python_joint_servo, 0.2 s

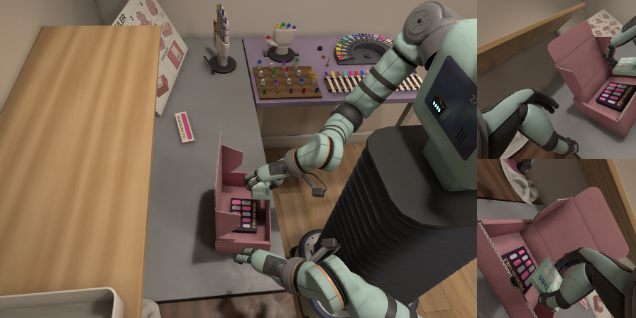R joints 32 0 -39 100 16 -118 80, 474 -15 109, 14 -22 -97, 99 -1 14, 45, tips 13 11 105, 18 69 105, 4 69 105. L joints 26 45 -18 105 75 -67 30, 515 201 137, 6 -31 -95, -90 39 -18, 62, tips 13 -2 105, 17 -77 106, 4 -76 105. Torso joints 281. Base. Camera 625 476 837, -11 -62 -77, -99 11 5
right.servo_j([0.566, -0.005, -0.689, 1.743, 0.282, -2.063, 1.390])
right.gripper.move(0.045)
right.move_thumb(0.013, 0.011, 0.105)
right.move_index(0.018, 0.069, 0.105)
right.move_middle(0.004, 0.069, 0.105)
left.servo_j([0.453, 0.778, -0.322, 1.834, 1.304, -1.164, 0.530])
left.gripper.move(0.062)
left.move_thumb(0.013, -0.002, 0.105)
left.move_index(0.017, -0.077, 0.106)
left.move_middle(0.004, -0.076, 0.105)
torso.move(0.281)
base.move(0.000, 0.000, 0.000)

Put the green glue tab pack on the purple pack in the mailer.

right.servo_j([0.656, -0.023, -0.716, 1.616, 0.332, -2.055, 1.476])
right.gripper.move(0.030)
right.move_thumb(0.014, 0.023, 0.103)
right.move_index(0.018, 0.063, 0.105)
right.move_middle(0.004, 0.064, 0.105)
left.servo_j([0.453, 0.777, -0.322, 1.835, 1.303, -1.164, 0.532])
left.move_thumb(0.013, -0.003, 0.105)
left.move_middle(0.004, -0.075, 0.105)
